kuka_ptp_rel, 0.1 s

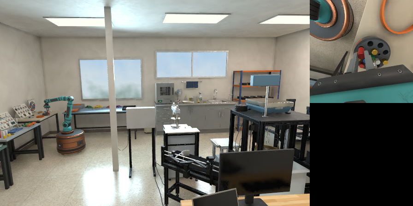R joints 22 -18 117 0 80 49, 441 -157 98, 0 0 -100, 95 33 0, 19. Base. Camera -508 4426 897, -33 -93 -16, -94 33 -1

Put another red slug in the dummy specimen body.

PTP_REL {A1 -0.01, A2 0.03, A3 0.33, A4 0.00, A5 -0.36, A6 0.01}
GRIP(12.9)
